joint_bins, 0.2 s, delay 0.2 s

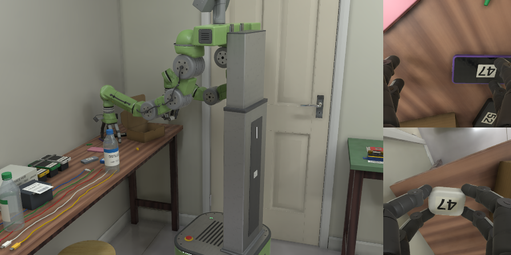R joints 0 -26 81 59 119 149 36, 461 -197 80, 1 0 -100, 11 99 0, 38, tips 19 -27 146, 18 27 146, -18 27 146, -18 -26 146. L joints -2 23 29 55 130 135 -71, 605 179 30, 0 0 -100, 92 -39 0, 126, tips 18 72 147, 18 -72 146, -18 -72 146, -18 72 147. Torso joints 611. Base. Camera -864 1759 704, 49 -82 -28, -86 -51 -1

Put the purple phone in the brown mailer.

128 128 128 128 128 128 128 46 128 128 128 128 128 128 128 128 128 128 128 128 125 152 113 112 136 115 139 255 128 129 128 128 128 128 128 128 128 128 128 128 128 128 128 128
